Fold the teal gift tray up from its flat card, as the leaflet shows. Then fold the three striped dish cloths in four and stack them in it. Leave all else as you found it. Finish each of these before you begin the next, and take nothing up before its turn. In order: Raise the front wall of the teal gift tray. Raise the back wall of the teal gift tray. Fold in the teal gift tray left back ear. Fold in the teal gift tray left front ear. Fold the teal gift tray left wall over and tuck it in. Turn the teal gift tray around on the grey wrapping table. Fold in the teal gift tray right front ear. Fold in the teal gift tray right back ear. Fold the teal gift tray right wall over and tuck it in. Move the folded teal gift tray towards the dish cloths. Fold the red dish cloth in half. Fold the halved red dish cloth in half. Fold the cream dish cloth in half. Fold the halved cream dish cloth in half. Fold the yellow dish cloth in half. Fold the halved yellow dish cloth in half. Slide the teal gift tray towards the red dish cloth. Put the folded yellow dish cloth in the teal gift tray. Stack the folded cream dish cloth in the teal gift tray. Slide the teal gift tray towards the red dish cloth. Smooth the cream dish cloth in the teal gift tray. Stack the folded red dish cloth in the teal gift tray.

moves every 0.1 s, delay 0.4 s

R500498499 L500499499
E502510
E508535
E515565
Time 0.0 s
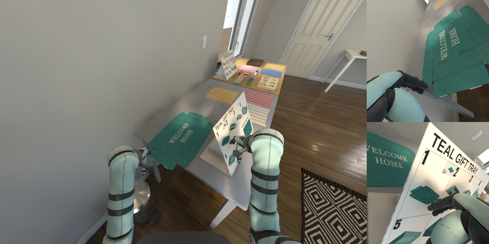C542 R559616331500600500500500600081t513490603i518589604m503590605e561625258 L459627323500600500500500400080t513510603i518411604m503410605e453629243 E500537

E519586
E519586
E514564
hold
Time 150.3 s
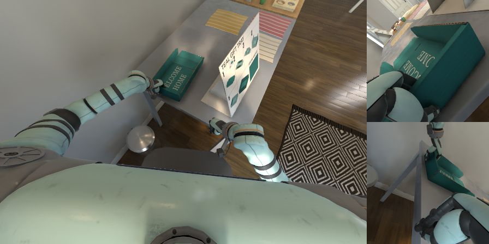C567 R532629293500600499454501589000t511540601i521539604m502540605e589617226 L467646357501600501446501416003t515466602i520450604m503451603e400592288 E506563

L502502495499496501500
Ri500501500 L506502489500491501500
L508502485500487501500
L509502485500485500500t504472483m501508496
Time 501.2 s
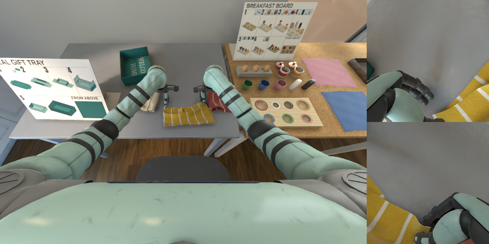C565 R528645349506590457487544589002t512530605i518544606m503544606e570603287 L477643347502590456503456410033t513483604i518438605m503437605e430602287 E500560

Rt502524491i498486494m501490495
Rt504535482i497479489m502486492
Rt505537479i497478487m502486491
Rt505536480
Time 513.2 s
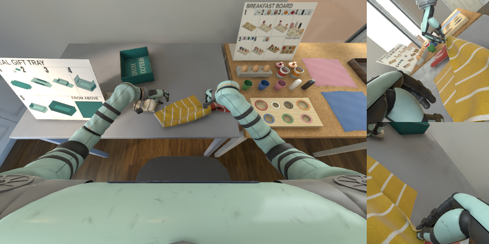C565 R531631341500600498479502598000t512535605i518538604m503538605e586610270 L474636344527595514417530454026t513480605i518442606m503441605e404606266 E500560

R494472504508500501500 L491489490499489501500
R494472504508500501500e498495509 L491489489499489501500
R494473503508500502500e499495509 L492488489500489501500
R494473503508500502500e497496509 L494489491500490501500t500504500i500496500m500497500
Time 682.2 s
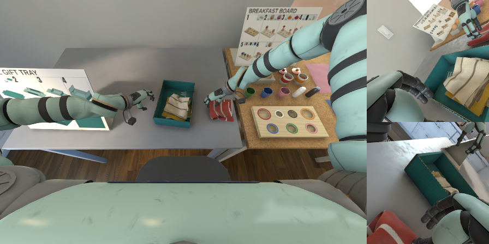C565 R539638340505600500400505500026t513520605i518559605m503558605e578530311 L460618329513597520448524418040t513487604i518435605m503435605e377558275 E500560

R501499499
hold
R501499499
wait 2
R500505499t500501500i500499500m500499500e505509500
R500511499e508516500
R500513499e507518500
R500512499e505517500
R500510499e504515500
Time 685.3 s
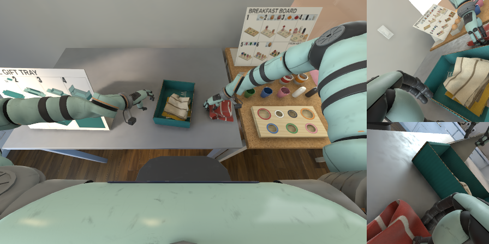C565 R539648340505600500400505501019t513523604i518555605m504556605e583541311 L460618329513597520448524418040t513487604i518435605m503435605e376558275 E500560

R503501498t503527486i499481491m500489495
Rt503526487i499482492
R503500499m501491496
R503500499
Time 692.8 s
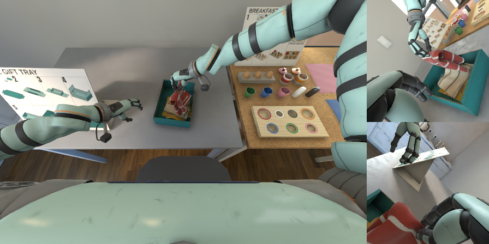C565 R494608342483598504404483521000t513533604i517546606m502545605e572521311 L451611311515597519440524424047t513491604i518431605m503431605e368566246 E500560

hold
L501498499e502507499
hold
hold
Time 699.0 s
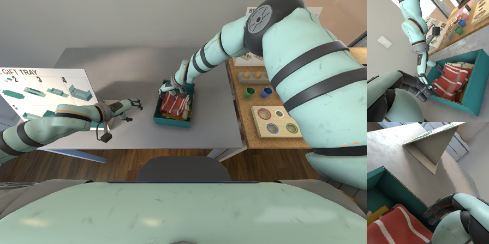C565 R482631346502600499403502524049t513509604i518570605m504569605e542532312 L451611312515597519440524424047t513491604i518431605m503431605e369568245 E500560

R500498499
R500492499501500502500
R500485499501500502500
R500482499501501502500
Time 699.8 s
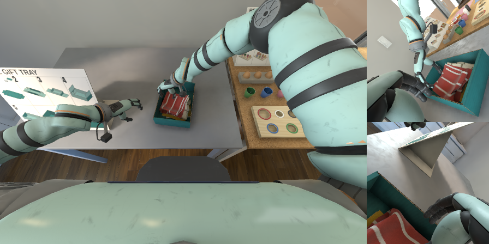C565 R480627347499600500403499525048t513509604i518570605m503570605e543531312 L451611312515597519440524424047t513491604i518431605m503431605e369568245 E500560

R501495499
hold
hold
R515493495501502501500t500497500i500503500m500503500 Lt500502500i500497500m500498500
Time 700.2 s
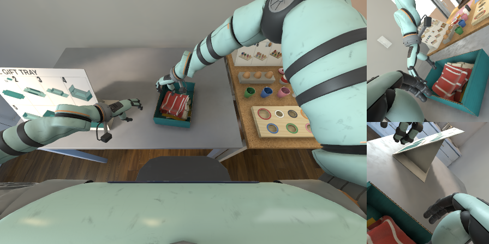C565 R480619347496600501404496526048t513509604i518570605m503570605e546525311 L451611312515597519440524424047t513491604i518431605m503431605e369568245 E500560

R529488492501504503500t500492500i500508500m500508500 Lt500508500i500492500m500492500
R534486490501504503500t500486500i500513500m500513500 Lt500513500i500487500m500487500
R535486490501504503500t500483499i500513500m500517500 Lt500517499i500485499m500483500
R534486490501504503500i500510499 Lt500513499i500488499m500487500
R533487490501504503500i500507499 Lm500492500
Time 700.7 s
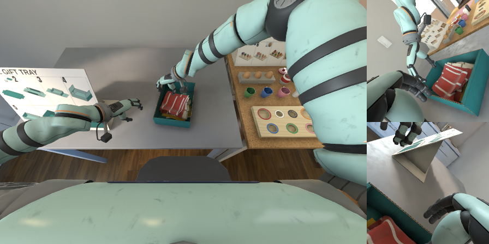C565 R483618346495600501404495527049t513509604i518570605m503570605e550524312 L451611312515597519440524424048t513491604i518430605m503430605e369568245 E500560

R532487490500503503500
R533487489500504502500 Li500499500
R533490484501507502500
R533493479501509502500
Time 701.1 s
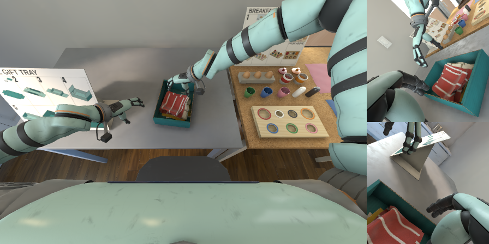C565 R498612342490599505407489534081t513491604i518586605m503588605e575520309 L451611312515597519440524424080t513509603i518412604m503412605e368568245 E500560

R533495476501510502500
R532495476501510502500
R532495476501510502500
R531495476501510502500
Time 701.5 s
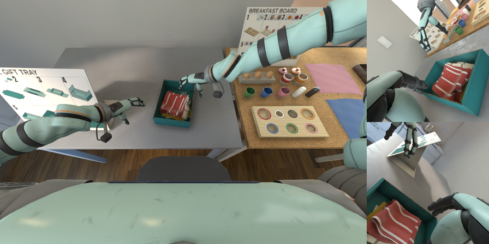C565 R511608337487599507410485541081t513490603i518589604m503589605e589519305 L451611312515597519440524424080t513510603i518410604m503410605e369568245 E500560

R531495476501510502500
R530495478501509502500e530504466
R523496483501507502500e520503473
R515497488501505501500e512501482
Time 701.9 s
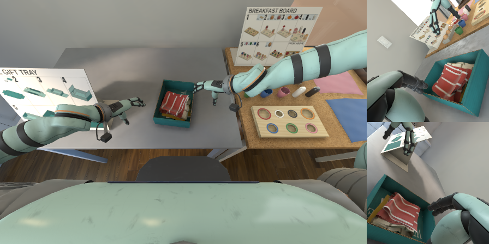C565 R525606327485598511418481554081t513490603i518589604m503589605e608524293 L451611312515597519440524424080t513510603i518411604m503410605e368568245 E500560

R511498491500504500500
R509499492500504501500e502491493
R509499491500504501500e486467506 L500499499
R509497493e479460510
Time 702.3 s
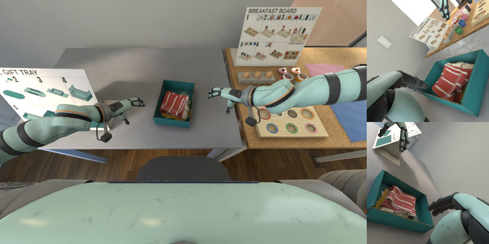C565 R537604319483597516427477564081t513490603i518589604m503589605e621526279 L451611312515597519440524424080t513510603i518411604m503410605e368568246 E500560

R506496497e487476505
Re494492503
hold
hold
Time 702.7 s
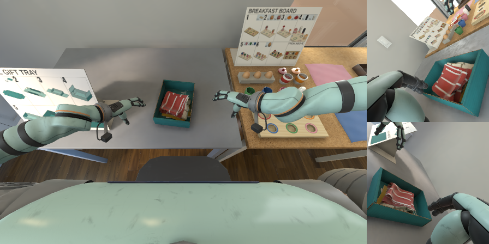C565 R542604314482597517432475569081t513490603i518589604m503589605e618516277 L451611312515597519440524424080t513510603i518411604m503410605e368568246 E500560

hold
hold
hold
hold
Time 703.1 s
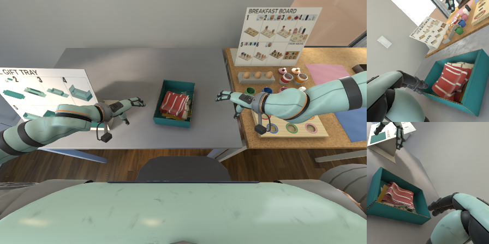C565 R543603314483597517432476569081t513490603i518589604m503589605e617514278 L451611312515597519440524424080t513510603i518411604m503410605e368568246 E500560

hold
hold
hold
hold
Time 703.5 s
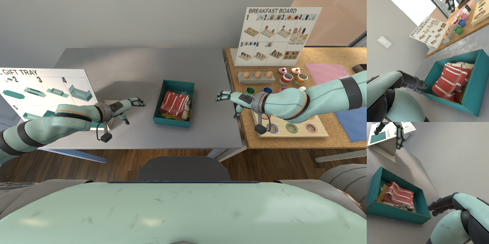C565 R543603314483597517432476569081t513490603i518589604m503589605e617514278 L451611312515597519440524424080t513510603i518411604m503410605e368568246 E500560

hold
hold
hold
hold
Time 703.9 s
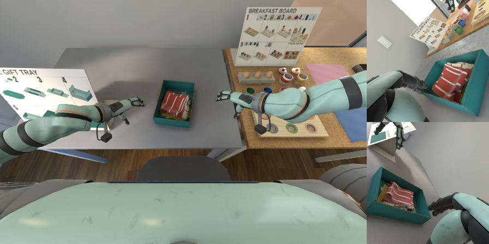C565 R543603314483597517432476569081t513490603i518589604m503589605e617514278 L451611312515597519440524424080t513510603i518411604m503410605e368568246 E500560

done
